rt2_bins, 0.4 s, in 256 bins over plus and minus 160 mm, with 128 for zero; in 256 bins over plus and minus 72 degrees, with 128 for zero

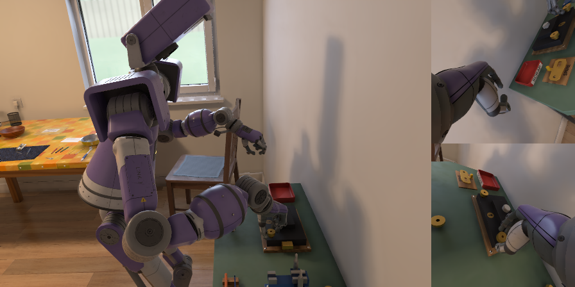R 400 -179 61, -1 0 -100, 74 68 -1, 31, tips 15 24 124, 24 70 126, 7 70 126, -10 41 65. L 418 238 125, 34 4 -94, -77 59 -25, 9, tips 17 -30 106, 18 -64 107, 6 -44 74, -10 -40 66. Base. Camera 266 -961 686, -2 92 -38, 100 -1 -6

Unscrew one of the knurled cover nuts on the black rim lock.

0 128 128 128 129 128 43 172 128 128 128 128 128 128 128 128 128 128 128 128 128 128 128 128 128 128 230 128 128 128 128 128 128 128 128 128 128 128 128 128 128 128
